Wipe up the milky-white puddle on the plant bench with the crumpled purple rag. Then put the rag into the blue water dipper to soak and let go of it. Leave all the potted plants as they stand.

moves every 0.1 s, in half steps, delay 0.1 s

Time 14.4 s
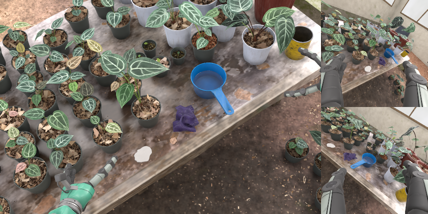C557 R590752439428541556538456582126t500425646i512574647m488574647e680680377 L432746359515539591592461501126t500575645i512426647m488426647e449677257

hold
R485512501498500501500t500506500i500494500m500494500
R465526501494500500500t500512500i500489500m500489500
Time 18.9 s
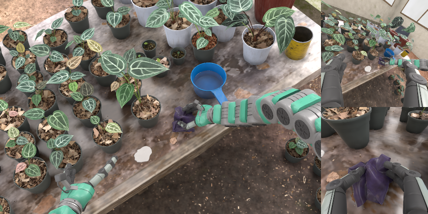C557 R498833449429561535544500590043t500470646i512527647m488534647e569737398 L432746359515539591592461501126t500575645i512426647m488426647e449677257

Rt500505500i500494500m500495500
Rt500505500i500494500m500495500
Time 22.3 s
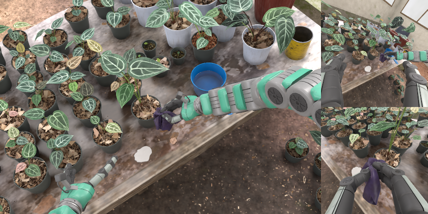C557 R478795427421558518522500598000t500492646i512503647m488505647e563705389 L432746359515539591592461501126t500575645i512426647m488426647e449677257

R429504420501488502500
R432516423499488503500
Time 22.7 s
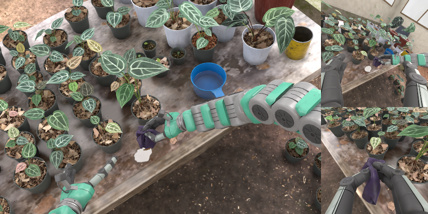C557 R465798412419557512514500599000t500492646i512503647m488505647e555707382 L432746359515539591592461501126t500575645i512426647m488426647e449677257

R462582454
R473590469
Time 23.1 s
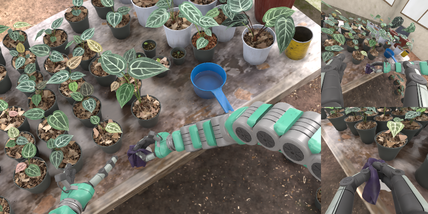C557 R456816402419557510512500599000t500492646i512503647m488505647e545722376 L432746359515539591592461501126t500575645i512426647m488426647e449677257

R490572489
R494558489
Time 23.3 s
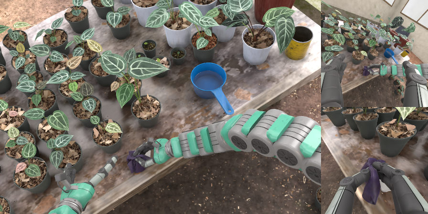C557 R454826400419557510512500599000t500492646i512503647m488505647e542734375 L432746359515539591592461501126t500575645i512426647m488426647e449677257

R496544493 L500500500
R499532496
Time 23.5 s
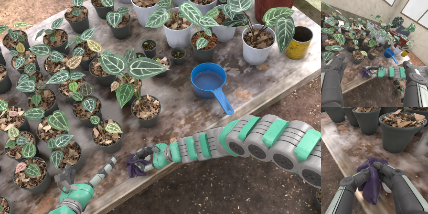C557 R454830399419557510512500599000t500492646i512503647m488505647e541737374 L432746359515539591592461501126t500575645i512426647m488426647e449677257

R497514499
hold
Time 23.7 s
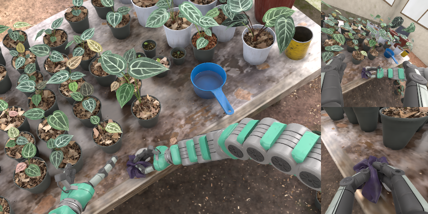C557 R454833399419557510512500599000t500492646i512503647m488504646e541740374 L432746359515539591592461501126t500575645i512426647m488426647e449677257

L500500500
hold
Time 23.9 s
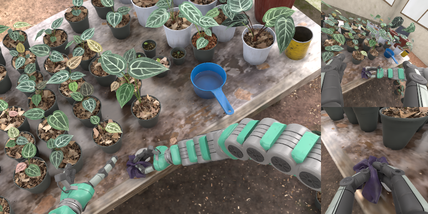C557 R454833399419557510512500599000t500492646i512503647m488504647e541740374 L432746359515539591592461501126t500575645i512426647m488426647e449677257

hold
hold
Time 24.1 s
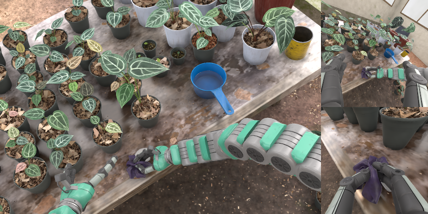C557 R454833399419557510513500599000t500492646i512503647m488504647e541740374 L432746359515539591592461501126t500575645i512426647m488426647e449677257

hold
hold
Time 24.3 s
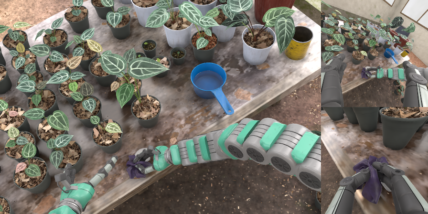C557 R454833399419557510513500599000t500492646i512503647m488504647e541740374 L432746359515539591592461501126t500575645i512426647m488426647e449677257

hold
hold
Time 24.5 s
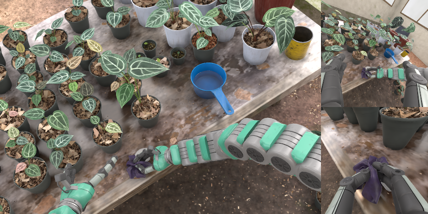C557 R454833399419557510513500599000t500492646i512503647m488504647e541740374 L432746359515539591592461501126t500575645i512426647m488426647e449677257

hold
hold
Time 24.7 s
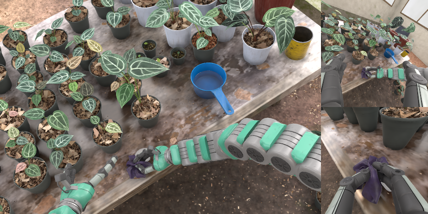C557 R454833399419557510513500599000t500492646i512503647m488504647e541740374 L432746359515539591592461501126t500575645i512426647m488426647e449677257

hold
hold
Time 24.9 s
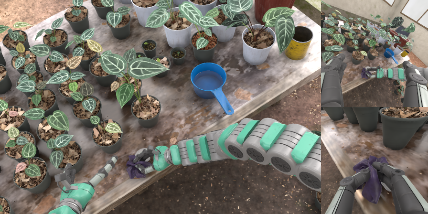C557 R454833399419557510513500599000t500492646i512503647m488504647e541740374 L432746359515539591592461501126t500575645i512426647m488426647e449677257

hold
hold
